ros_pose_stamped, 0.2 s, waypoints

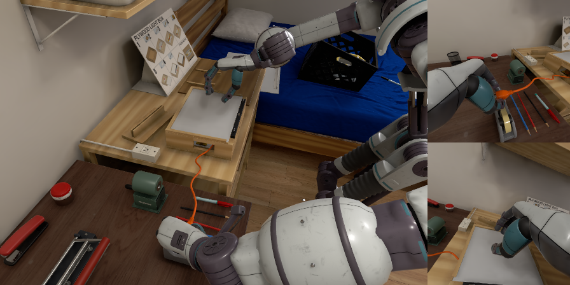R 604 191 215, 28 23 -93, 96 -15 25, 38, tips 21 29 153, 33 87 155, 9 87 154. L 542 663 92, 7 -53 -84, -100 -4 -6, 10, tips 21 -35 153, 24 -75 155, 9 -56 78. Base. Camera 379 1039 764, 20 -72 -66, -95 -30 4
right_pose: {position: {x: 0.6039, y: 0.1912, z: 0.2151}, orientation: {x: 0.737, y: 0.650, z: 0.184, w: 0.008}}
right_gripper: {position: 0.0381}
right_thumb: {thumb_x: 0.0215, thumb_y: 0.0287, thumb_z: 0.1534}
right_index: {index_x: 0.0335, index_y: 0.0869, index_z: 0.1546}
right_middle: {middle_x: 0.0093, middle_y: 0.0875, middle_z: 0.1544}
left_pose: {position: {x: 0.5424, y: 0.6631, z: 0.0924}, orientation: {x: 0.686, y: -0.672, z: 0.220, w: 0.172}}
left_gripper: {position: 0.0100}
left_thumb: {thumb_x: 0.0208, thumb_y: -0.0349, thumb_z: 0.1529}
left_index: {index_x: 0.0237, index_y: -0.0749, index_z: 0.1547}
left_middle: {middle_x: 0.0088, middle_y: -0.0557, middle_z: 0.0782}
base: {forward: 0.0000, left: 0.0000, turn_left: 0.000}

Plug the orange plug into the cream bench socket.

right_pose: {position: {x: 0.6039, y: 0.1913, z: 0.2149}, orientation: {x: 0.737, y: 0.650, z: 0.183, w: 0.008}}
right_gripper: {position: 0.0439}
right_thumb: {thumb_x: 0.0214, thumb_y: 0.0187, thumb_z: 0.1549}
right_index: {index_x: 0.0320, index_y: 0.0994, index_z: 0.1571}
right_middle: {middle_x: 0.0078, middle_y: 0.0760, middle_z: 0.1464}
left_pose: {position: {x: 0.5424, y: 0.6634, z: 0.0926}, orientation: {x: 0.685, y: -0.672, z: 0.220, w: 0.172}}
left_gripper: {position: 0.0000}
left_thumb: {thumb_x: 0.0228, thumb_y: -0.0577, thumb_z: 0.1459}
left_index: {index_x: 0.0273, index_y: -0.0524, index_z: 0.1461}
left_middle: {middle_x: 0.0088, middle_y: -0.0552, middle_z: 0.0788}
base: {forward: 0.0000, left: -0.0001, turn_left: 0.000}
